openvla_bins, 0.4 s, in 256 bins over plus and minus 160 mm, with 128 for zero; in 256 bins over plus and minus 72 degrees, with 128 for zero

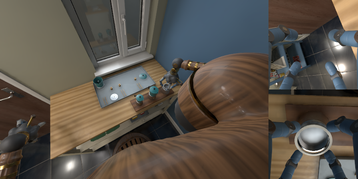R 342 -37 922, 2 59 81, -96 -21 17, 79, tips 0 -49 179, 49 0 179, 0 50 179, -49 0 179. L -760 291 651, -63 12 77, 67 -41 62, 90, tips 0 55 179, 54 0 179, 0 -55 179, -54 0 179. Base. Head -29 57. Camera 858, 0 -55 -83

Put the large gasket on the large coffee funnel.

130 132 131 126 129 127 101 128 128 128 128 128 128 128 128 128 128 128 128 128 128 128 128 128 128 117 128 128 128 128 128 128 128 128 128 128 128 128 128 128 128 128 128
